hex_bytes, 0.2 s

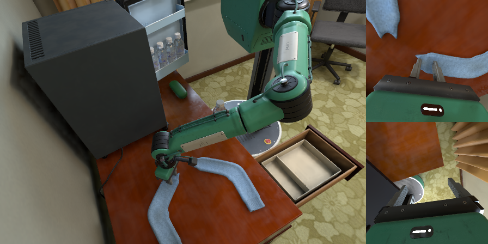R -238 509 1284, 0 100 0, -32 0 95, 110. L -108 722 360, 0 100 0, -39 0 -92, 29. Base. Camera 1498, -7 75 66, 100 9 0

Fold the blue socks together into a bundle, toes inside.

800800800800800800000800824801806805800C86800800800
